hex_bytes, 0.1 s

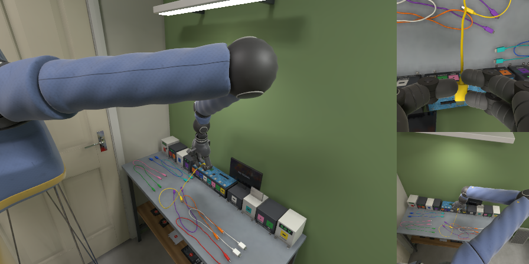R 23 591 879, 2 97 24, -59 -19 79, 6, tips 0 -18 160, 15 7 163, -15 14 161. Base. Camera 814, 1 41 91, 100 -1 0

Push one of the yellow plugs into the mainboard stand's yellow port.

80B7248E37F68387E5FFF800800800800800800800800800800800800
